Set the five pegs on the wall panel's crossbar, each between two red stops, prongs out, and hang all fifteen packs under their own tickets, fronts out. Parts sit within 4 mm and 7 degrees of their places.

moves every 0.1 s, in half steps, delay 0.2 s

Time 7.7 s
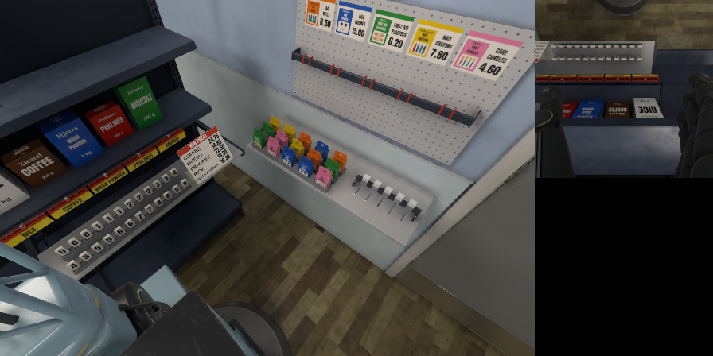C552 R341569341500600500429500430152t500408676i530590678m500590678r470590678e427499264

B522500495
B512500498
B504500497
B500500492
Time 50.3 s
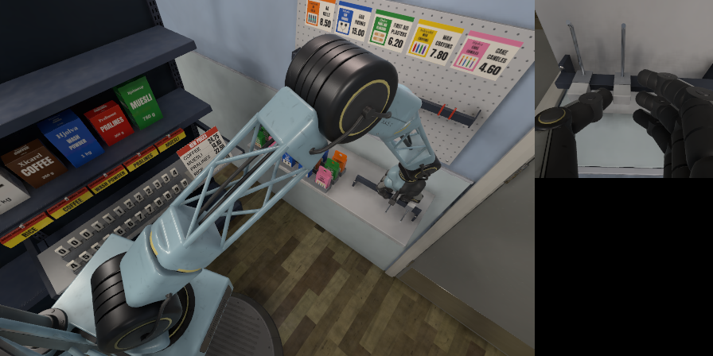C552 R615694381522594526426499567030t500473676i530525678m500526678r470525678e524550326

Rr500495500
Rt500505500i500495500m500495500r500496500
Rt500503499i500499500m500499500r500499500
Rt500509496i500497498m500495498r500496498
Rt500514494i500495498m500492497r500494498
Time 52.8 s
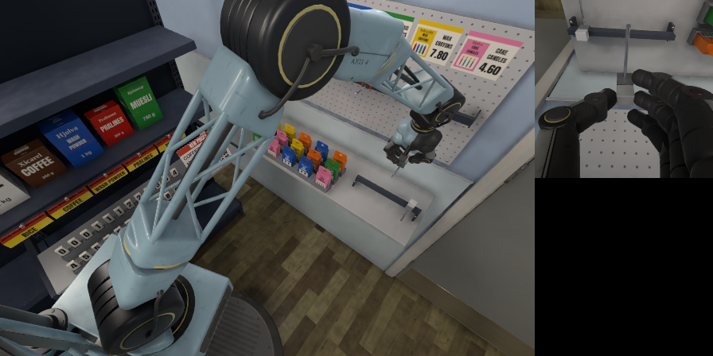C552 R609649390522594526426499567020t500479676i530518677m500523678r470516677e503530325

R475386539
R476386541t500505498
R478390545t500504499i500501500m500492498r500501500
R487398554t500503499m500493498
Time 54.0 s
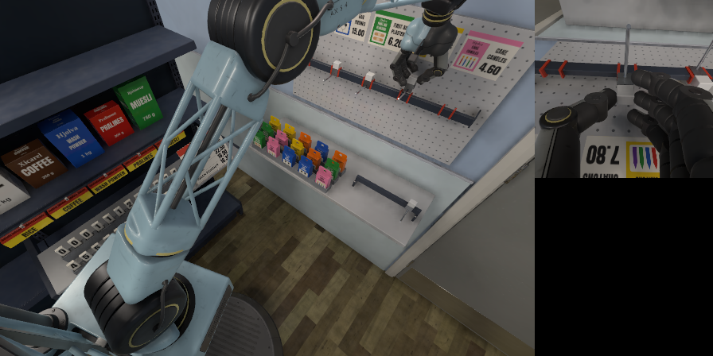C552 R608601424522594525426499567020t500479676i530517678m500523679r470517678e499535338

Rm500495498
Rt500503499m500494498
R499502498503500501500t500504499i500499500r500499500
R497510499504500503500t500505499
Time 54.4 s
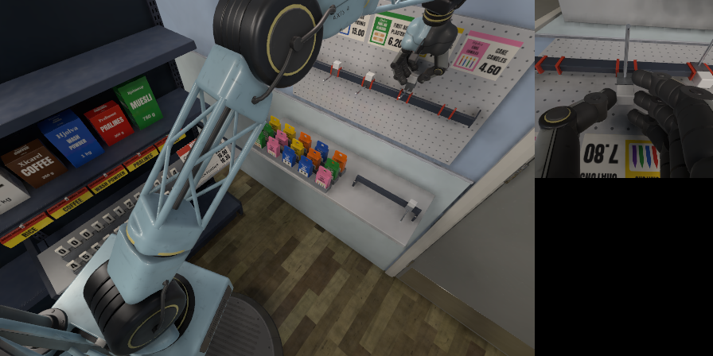C552 R608601425522594525426499567020t500479676i530518678m500523679r470517678e500536339

R497516499504500504500t500505498m500494498
R498522501502500504500
R498524501t500504499m500495499
R498528501t500503499
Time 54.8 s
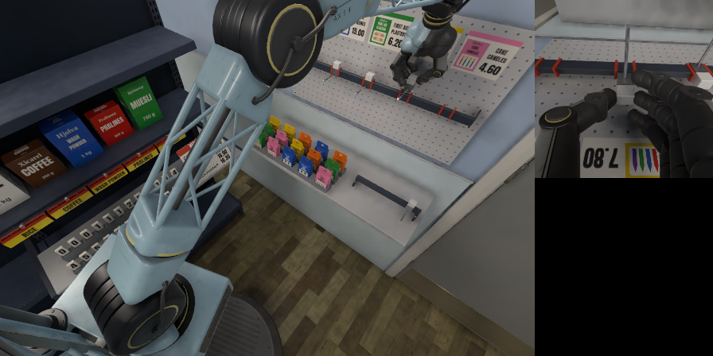C552 R608603425521594527426497567020t500479676i530517678m500522678r470516678e500536338

R500530500
R500530500
R500522500t500501500m500497499
R500510500t500501500m500500499
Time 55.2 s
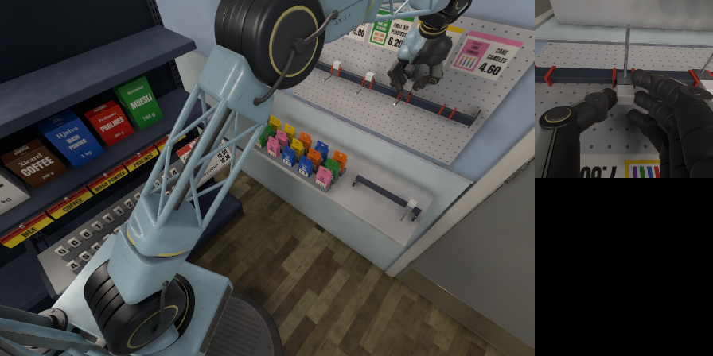C552 R608608425520594527426496567020t500479676i530517678m500523679r470516678e501537338

R499502498t500499500i500501500m500501500r500501500
Rm500501500
Rt500498500i500502500m500501500r500502500
Ri500502500m500501500r500502500
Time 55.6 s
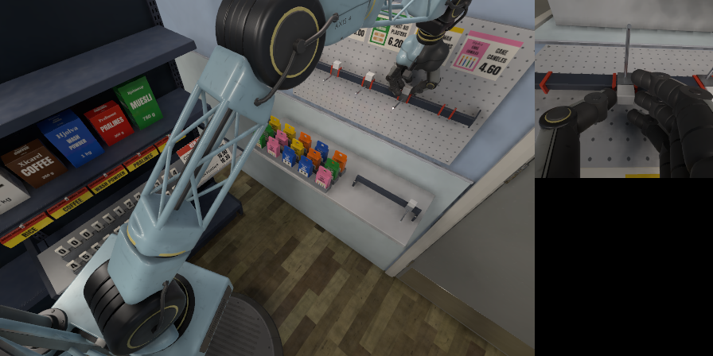C552 R608611425520594527426496567022t500479676i530517678m500524679r470516678e501537338

R500500500t500494500i500506500m500505500r500506500
Rt500493499i500507500r500508500
Rm500503499
Rt500497500i500504501m500499500r500505501
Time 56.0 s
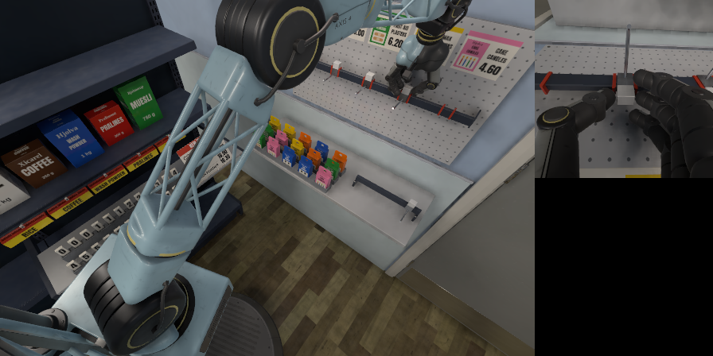C552 R608612425520594527426496567028t500475676i530521678m500527679r470520678e501537338

Rm500498499
Rm500498500
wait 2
R498480496
R496462493t500501500i500499500m500499500r500499500
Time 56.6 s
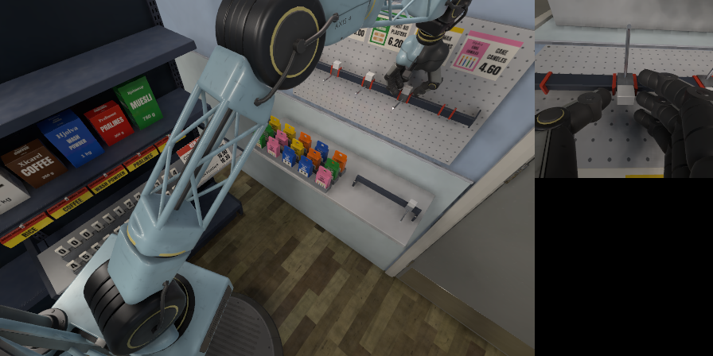C552 R608612425520594527426496567032t500471676i530527678m500527678r470526678e501537338

R492460475
R490474453
R487492421
R487508399
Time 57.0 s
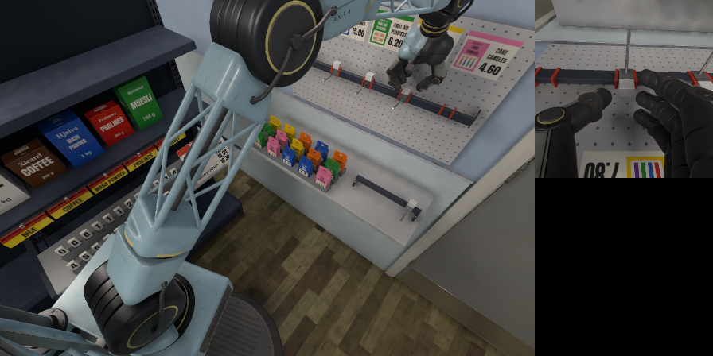C552 R607606422520594527426496567031t500472676i530526678m500526678r470526678e500535337

R495534391
R506556401
R520582419498500501500
R527594433497500499500e520508490
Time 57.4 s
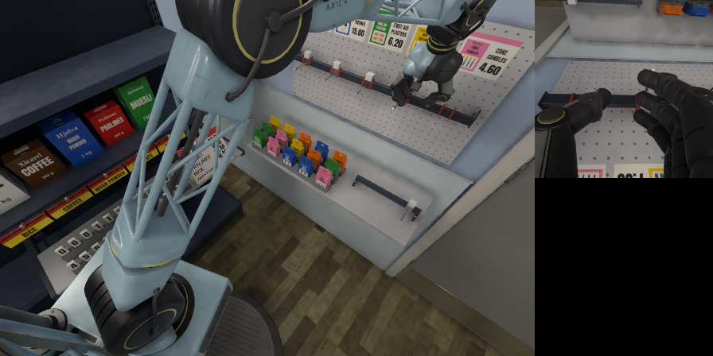C552 R605609402520594528426496567030t500472676i530526678m500526678r470526678e494525325

R532604444e530518501
R535606449
R537606448497500499500
R535604449
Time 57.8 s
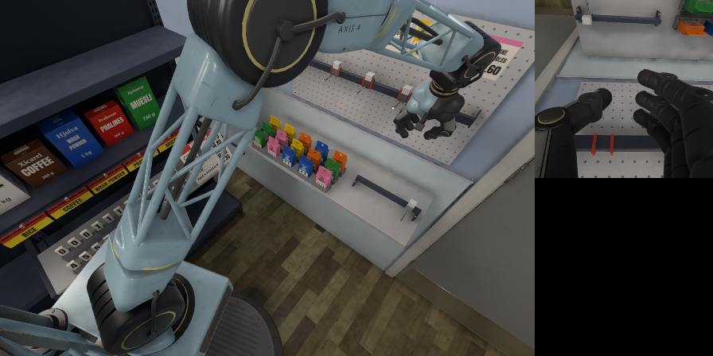C552 R610628389521594527426497567030t500472676i530526678m500526678r470526678e497525322

R533604450499500498500
R533604450
R533606450499500498500
R530606453
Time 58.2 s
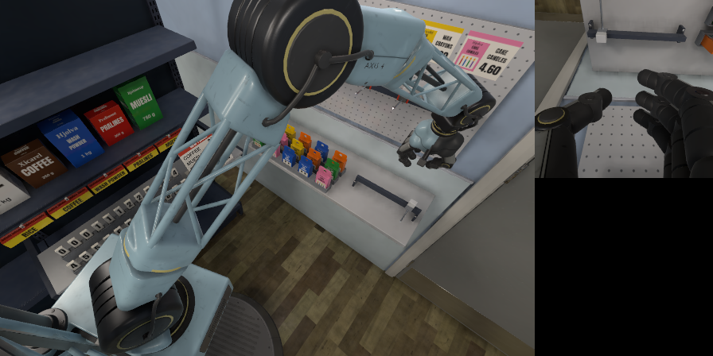C552 R617650379521594526426498567030t500472676i530526678m500526678r470526678e507531321

R522608464499500498500e547544501
R516604474
R508582489
R504554494
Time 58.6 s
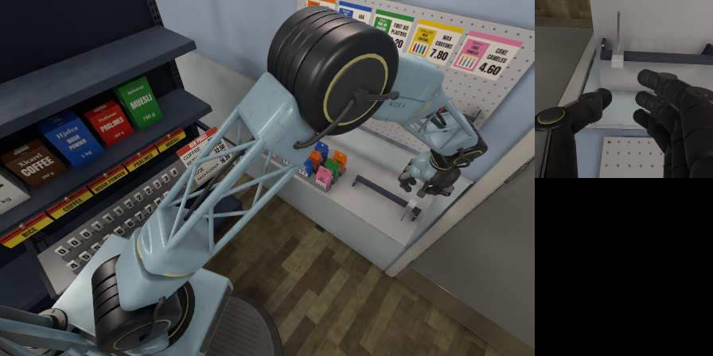C552 R623671370521594526426499567030t500472676i530526678m500526678r470525678e518539319

R499524498
R498508501
hold
hold
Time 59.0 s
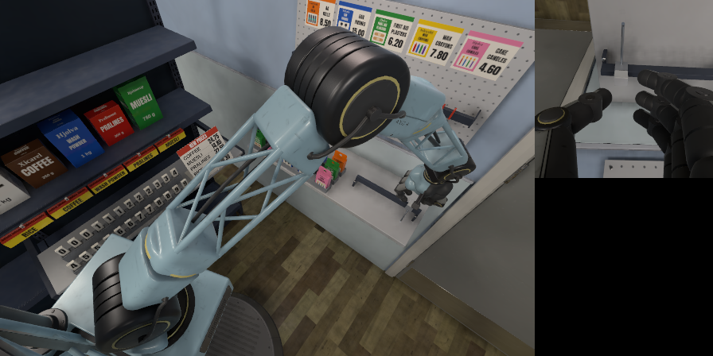C552 R623681369522594526426499567030t500472676i530526678m500526678r470525678e523545319

hold
R506518504
R513534507
R515546508500502500500
R514542506
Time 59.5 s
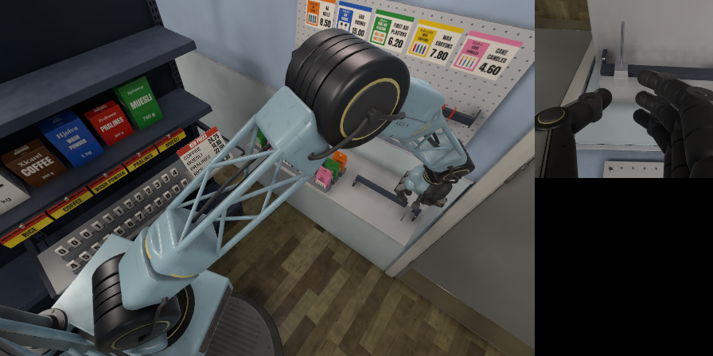C552 R624683370522594526426499567030t500472676i530526678m500526678r470525678e524546319

R509534504
R507526501
R502520499
R499516498
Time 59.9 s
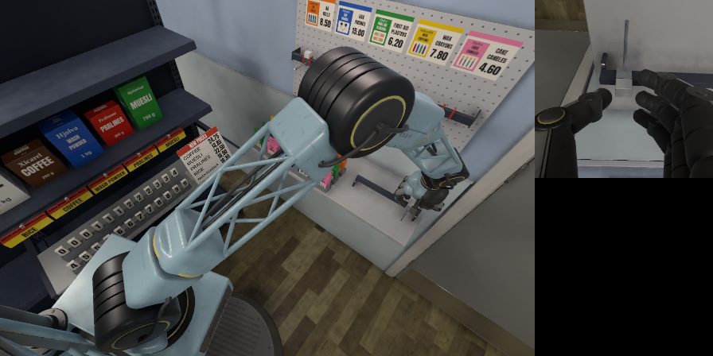C552 R627691371522594525426499567030t500472676i530526678m500526678r470525678e528552321

R500510500
hold
hold
Rt500502500i500497500m500498500r500498500
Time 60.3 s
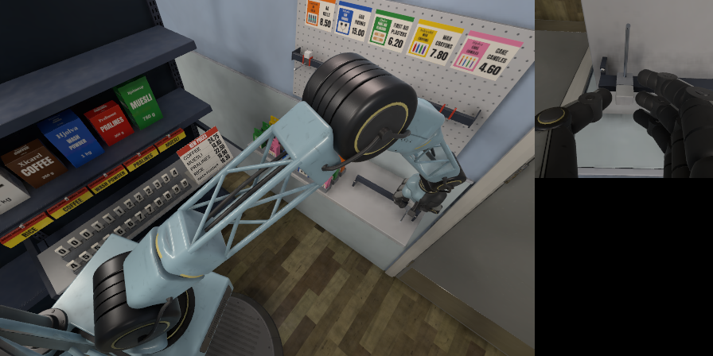C552 R627694371522594525426499567030t500472676i530526678m500526678r470525678e530554321

Rt500505500i500494500m500495500r500494500
Rt500505500m500495500
Rt500505500i500495500m500495500r500495500
Rt500503499i500498499m500499499r500498499
Rt500508497i500496498m500496498r500496498
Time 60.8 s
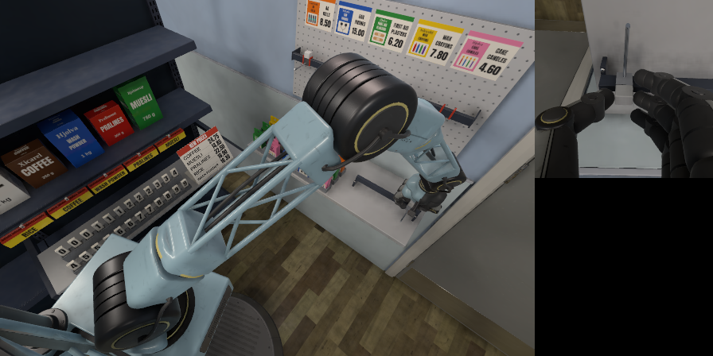C552 R627694371522594525426499568023t500476676i530521678m500522678r470521678e530554321

Rt500514494i500493497m500492497r500493497
Rt500514495
Ri500495498m500489497r500495498
Ri500497499m500487496
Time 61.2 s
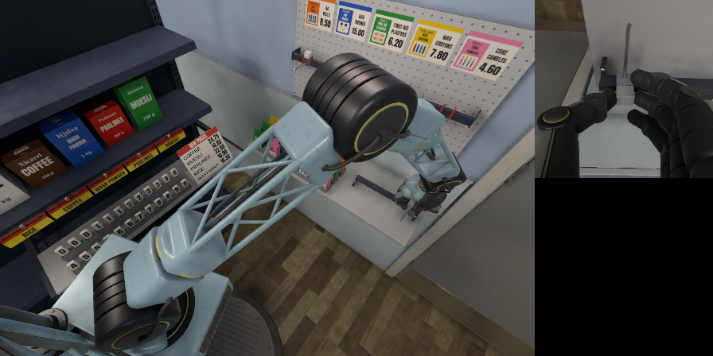C552 R627694371522594525426499568019t500480674i530515676m500523678r470515676e530554321

Rt500509497i500498500m500486496r500498500
Rt500508498r500499501
R498490501t500506498i500500501m500487496r500500501
R498472501i500501501m500490497r500501501
R500450500t500504499i500502501m500491498r500502501
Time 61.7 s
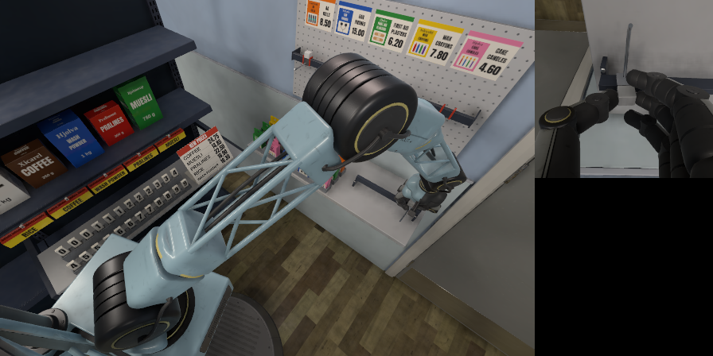C552 R627694371522594525426499567018t500482674i530511675m500524679r470512675e530554321

R500434500t500502499i500502501r500503501e471466501
R499418503t500501500i500503501m500492498
R497400508t500501500i500503501m500493498r500503501
R496386513t500501500
